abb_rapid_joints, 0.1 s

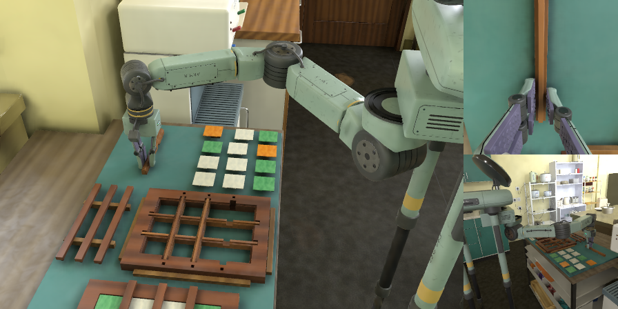R joints 52 97 -92 80 -83 89 -66, 807 -127 795, 0 0 -100, -100 -7 0, 13. Torso joints 583. Base. Camera 401 808 1557, 15 -79 -60, -98 -18 0
MoveAbsJ [52.4,96.7,-92.1,80.2,-83.2,89.2,-66.5], vmax, fine, tool0;
g_MoveTo 13.2;
Set_torso [583.1];
Set_base [0.0,0.0,0.0];

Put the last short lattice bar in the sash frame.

MoveAbsJ [52.4,97.3,-91.6,80.0,-82.7,89.8,-66.6], vmax, fine, tool0;
g_MoveTo 0.4;
Set_base [0.1,-0.1,0.0];
